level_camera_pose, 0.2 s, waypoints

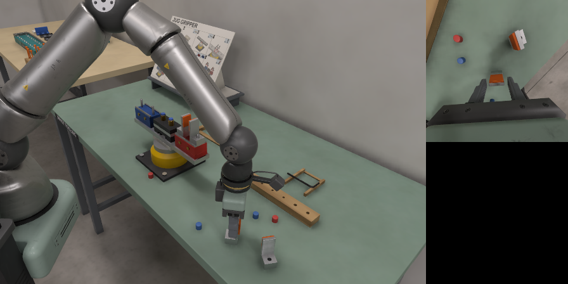R 53 576 552, 0 100 0, -17 0 -99, 46. Base. Camera 1433, 0 53 85, 100 0 0
R513644388500600500483500401046 B500500500

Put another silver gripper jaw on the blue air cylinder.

R513650388500600500483500401046
